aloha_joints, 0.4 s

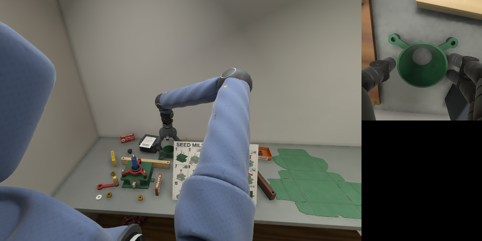R joints 106 12 -123 85 -62 17 63, 846 3 63, 0 -1 -100, -17 99 -1, 88, tips 0 -56 177, 15 54 178, -15 55 178. Torso joints 684. Base. Camera 10 -239 798, 84 16 -51, 19 -98 -1
[1.843, 0.202, -2.139, 1.479, -1.089, 0.304, 1.106, 0.58, 0.000, -0.056, 0.177, 0.015, 0.054, 0.178, -0.015, 0.055, 0.178, 0.684, 0.000, 0.000, 0.000]

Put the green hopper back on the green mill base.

[1.843, 0.202, -2.138, 1.480, -1.089, 0.303, 1.107, 0.51, 0.000, -0.051, 0.177, 0.015, 0.049, 0.178, -0.015, 0.050, 0.178, 0.684, 0.000, 0.000, 0.000]
